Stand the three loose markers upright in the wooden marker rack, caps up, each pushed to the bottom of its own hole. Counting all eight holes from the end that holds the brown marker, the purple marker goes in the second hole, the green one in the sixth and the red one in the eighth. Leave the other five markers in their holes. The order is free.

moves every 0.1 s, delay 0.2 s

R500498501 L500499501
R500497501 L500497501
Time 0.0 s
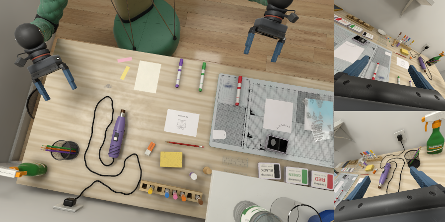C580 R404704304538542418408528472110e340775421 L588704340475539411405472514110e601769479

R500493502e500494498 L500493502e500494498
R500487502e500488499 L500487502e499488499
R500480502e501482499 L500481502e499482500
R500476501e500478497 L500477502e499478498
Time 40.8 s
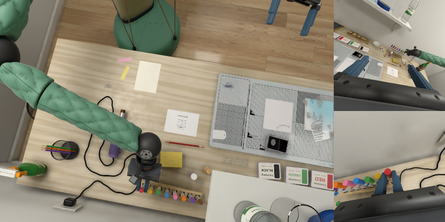C580 R478725217486568428402500519015e382645319 L588654340475539411405472514110e601719480

R500504502
R501503502e512502497
R501504502e511504498
R501503501e511505498
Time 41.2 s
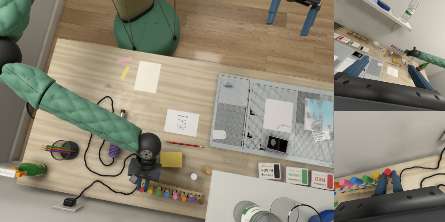C580 R477727218486568428402500519015e383646319 L588654340475539411405472514110e601719480

R500504501
R500503501
R499504502
R500498501
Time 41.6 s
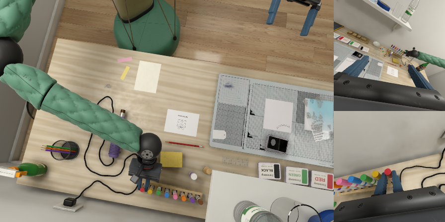C580 R478729218486568428402500519015e384646319 L588654340475539411405472514110e601720480

hold
R500498500
hold
hold
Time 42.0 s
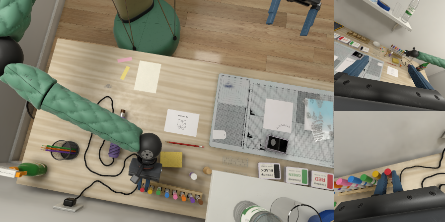C580 R478729217486568428402500519015e384646319 L588654340475539411405472514110e601720479

hold
R500498502500500500510
R500498502500500500506
hold
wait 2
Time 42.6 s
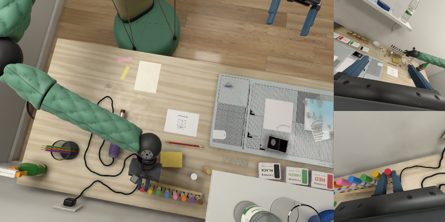C580 R478729218486568428402500519015e383646319 L588654340475539411405472514110e601720480

hold
R500497502
R501494505
R501490509
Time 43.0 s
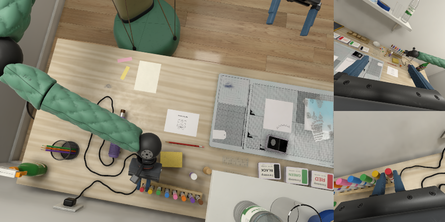C580 R478729218486568428402500519021e383646319 L588654340475539411405472514110e601720480

R503485517
R504481524500500500524
R506478532
R507477537
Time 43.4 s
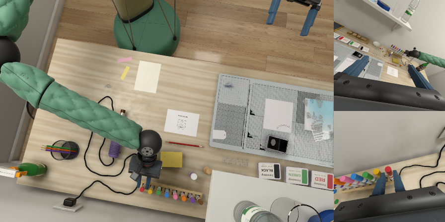C580 R478726221486568428402500519021e381645320 L588654340475539411405472514110e601720480

R508481538
R507487533e501497499
R505493524
R503495516
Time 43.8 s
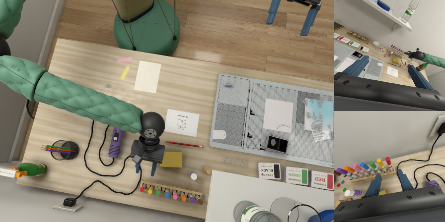C580 R481718235486568428402500519045e376642321 L588654340475539411405472514110e601720480

R501498509
hold
hold
hold
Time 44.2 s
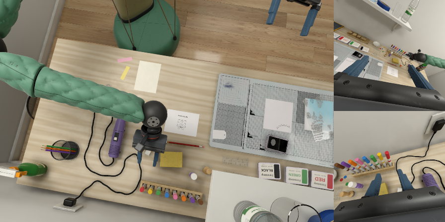C580 R482717242486568428402500519045e375641321 L588654340475539411405472514110e601720479

hold
hold
hold
hold
